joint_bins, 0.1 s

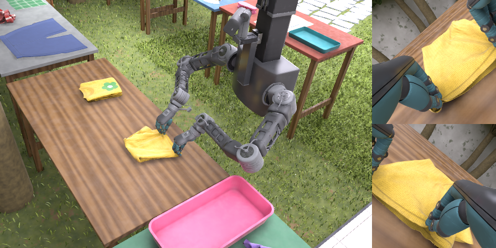R joints 33 52 -58 126 21 -67 54, 473 -141 36, 10 3 -99, 96 24 10, 0, tips 12 43 124, 21 46 124, 3 50 127, -13 47 121. L joints 66 32 -97 120 18 -82 91, 457 20 31, 13 -1 -99, -99 9 -13, 0, tips 16 -40 125, 21 -52 126, 9 -53 126, -12 -47 122. Torso joints 292. Base. Camera 1093 1227 1335, -37 -68 -63, -90 44 6

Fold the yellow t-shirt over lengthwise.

126 132 128 134 129 126 130 1 128 128 128 128 128 128 128 128 128 128 128 128 129 126 126 132 130 124 131 0 128 128 128 128 128 128 128 128 128 128 128 128 128 128 128 128
